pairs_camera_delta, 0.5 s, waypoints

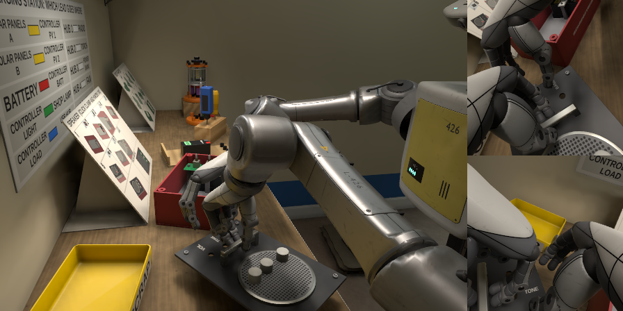R -42 130 660, -1 100 2, -99 0 -14, 49, tips 13 18 134, 25 83 136, 7 84 135, -11 84 132. L 11 159 611, 18 94 29, 69 9 -72, 13, tips 16 -36 134, 24 -66 135, 8 -65 135, -11 -47 60. Base. Camera 1271, 2 -93 -36

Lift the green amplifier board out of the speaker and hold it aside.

R: position x=+0 y=-71 z=+9 rotation rx=-0.3 ry=-0.5 rz=-0.3 grip=+2 thumb thumb_x=+0 thumb_y=-1 thumb_z=+0 index index_x=+0 index_y=+2 index_z=+0 middle middle_x=+0 middle_y=+1 middle_z=+0 ring ring_x=+0 ring_y=+0 ring_z=+0 | L: position x=+0 y=+0 z=+0 rotation rx=-0.1 ry=-0.3 rz=+0.0 grip=+14 thumb thumb_x=-1 thumb_y=+7 thumb_z=+0 index index_x=+1 index_y=-7 index_z=+0 middle middle_x=-1 middle_y=-7 middle_z=+0 ring ring_x=+0 ring_y=+3 ring_z=+9 | base forward=+0 left=+0 turn_left=+0.0
